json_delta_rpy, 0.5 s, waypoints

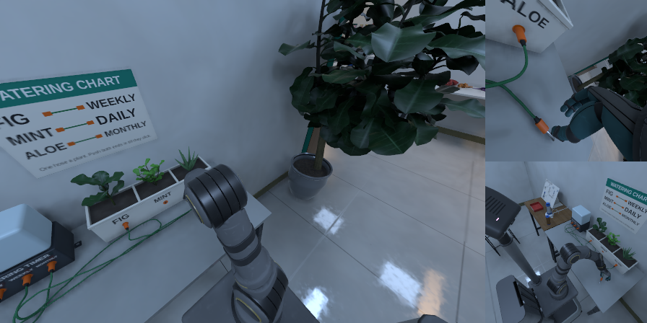R 419 -117 62, -17 -9 -98, 40 -92 1, 29, tips 13 18 104, 18 60 106, 4 60 105. Base. Camera 4 103 688, 59 -50 -63, -65 -76 0

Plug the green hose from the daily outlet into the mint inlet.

{"arm": {"position": {"x": 1.2, "y": 4.4, "z": -50.3}, "rotation": {"roll": -0.7, "pitch": -0.1, "yaw": -4.4}, "grip": 0.35, "thumb": {"thumb_x": -0.2, "thumb_y": 0.5, "thumb_z": 0.0}, "index": {"index_x": 0.0, "index_y": -0.2, "index_z": 0.0}, "middle": {"middle_x": 0.0, "middle_y": -0.8, "middle_z": 0.0}}, "base": {"forward": 0.0, "left": -0.2, "turn_left": 0.0}}
